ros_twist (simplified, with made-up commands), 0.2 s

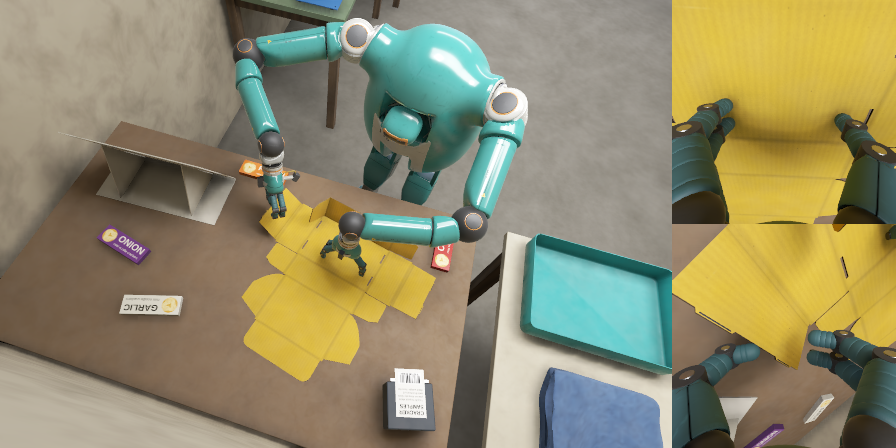R 508 -217 64, 32 19 -93, 51 79 34, 47, tips 0 -33 129, 12 31 131, -12 31 131. L 512 53 18, 4 -1 -100, -6 100 -1, 113, tips 0 67 145, 12 -64 147, -12 -64 147. Base. Camera 948 247 1146, -42 -22 -88, -56 83 5

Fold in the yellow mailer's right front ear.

right_twist: {linear: {x: -0.009, y: 0.097, z: 0.054}, angular: {x: 0.16, y: -0.11, z: 0.09}}
right_gripper: {position: 0.041}
right_thumb: {thumb_x: 0.000, thumb_y: -0.002, thumb_z: 0.005}
right_index: {index_x: 0.000, index_y: 0.000, index_z: 0.000}
right_middle: {middle_x: 0.000, middle_y: 0.000, middle_z: 0.000}
left_twist: {linear: {x: 0.000, y: 0.000, z: 0.000}, angular: {x: 0.00, y: 0.00, z: 0.00}}
left_gripper: {position: 0.111}
left_thumb: {thumb_x: 0.000, thumb_y: 0.000, thumb_z: 0.000}
left_index: {index_x: 0.000, index_y: 0.000, index_z: 0.000}
left_middle: {middle_x: 0.000, middle_y: 0.000, middle_z: 0.000}
cmd_vel: {linear: {x: 0.000, y: 0.000}, angular: {z: 0.00}}
